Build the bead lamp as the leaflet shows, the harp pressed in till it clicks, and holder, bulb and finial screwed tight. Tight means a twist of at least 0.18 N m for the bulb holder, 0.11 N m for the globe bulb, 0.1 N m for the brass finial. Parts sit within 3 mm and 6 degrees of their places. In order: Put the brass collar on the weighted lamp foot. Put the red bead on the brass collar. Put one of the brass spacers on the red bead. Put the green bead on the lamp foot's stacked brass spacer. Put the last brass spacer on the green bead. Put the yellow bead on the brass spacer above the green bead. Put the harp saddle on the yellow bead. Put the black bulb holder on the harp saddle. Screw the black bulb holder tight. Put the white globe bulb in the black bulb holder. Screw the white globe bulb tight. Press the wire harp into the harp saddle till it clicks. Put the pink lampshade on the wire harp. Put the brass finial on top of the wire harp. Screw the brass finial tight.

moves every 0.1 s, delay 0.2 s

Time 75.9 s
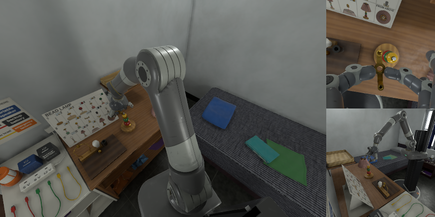C547 R423661394473594522555497583014t500479658i530595676m500516660r470595675e498540320

R500504500500500500500
hold
hold
R501505510500501499500
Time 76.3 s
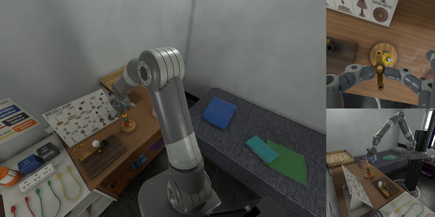C547 R424666396473594521555497584014t500479658i530595676m500516660r470595675e498542324

R501509519
R501513519
R501513513500501500500
R501510506
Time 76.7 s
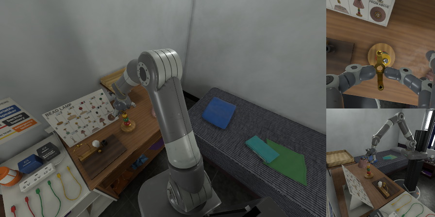C547 R424668400474594521555497583014t500479658i530595676m500516660r470595675e497545327

R500507502
R500506501
R500506500
R500507499
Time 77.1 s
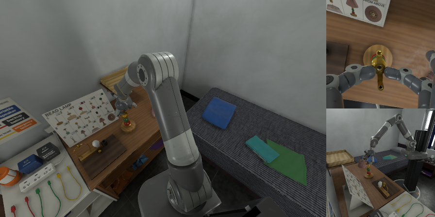C547 R425673403474594521556497583014t500479658i530595676m500516660r470595675e495548330

R500509499
R500509500
R500508500
hold
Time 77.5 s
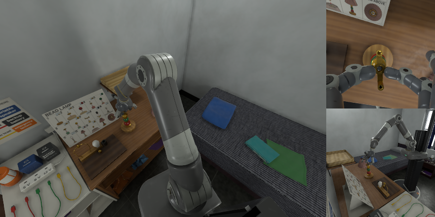C547 R425676403474594521556497583014t500479658i530595676m500516660r470595675e494549332

hold
hold
R500501500t500505498r500499501
Rt500500504i500505498m500499504r500504499
Rt500477518i500515492m500524518r500514493
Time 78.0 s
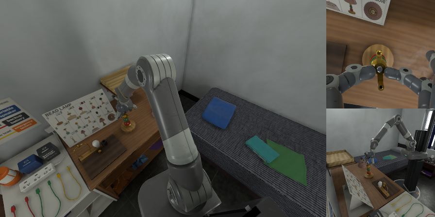C547 R425678403474594522556497583014t500479658i530595676m500516660r470595675e494550332

Rt500449521i500524485m500556521r500520488
Rt500438513i500522485m500568511r500519487
Rt500449501i500515488r500517487
Rt500473497i500508493m500523496r500510492
